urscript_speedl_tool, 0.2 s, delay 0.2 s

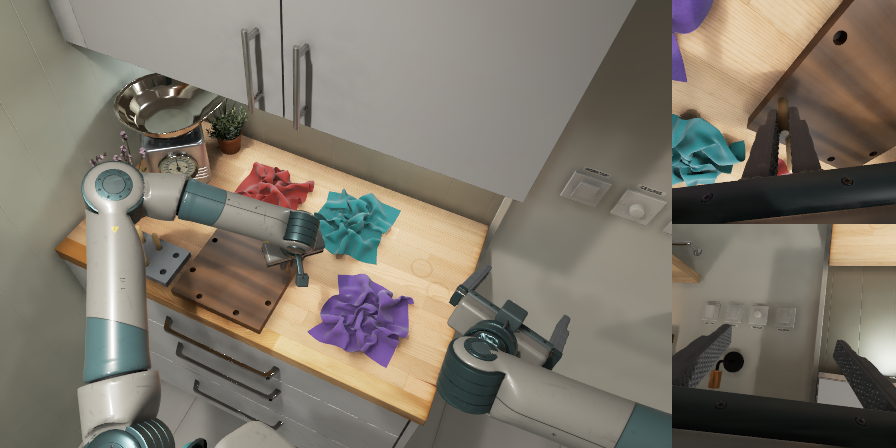R 342 691 393, 56 47 68, -77 0 64, 128. L -55 1033 665, -13 94 32, -93 0 -36, 13. Base. Camera 1092, 5 79 61, 100 -6 0

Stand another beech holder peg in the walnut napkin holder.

speedl(in_tool([0.000, 0.000, 0.000, 0.00, 0.00, 0.00]), a=5) # right
rq_move(0) # right
speedl(in_tool([0.000, 0.000, 0.000, 0.00, 0.00, 0.00]), a=5) # left
rq_move(174) # left
set_base([0.000, 0.000, 0.00])
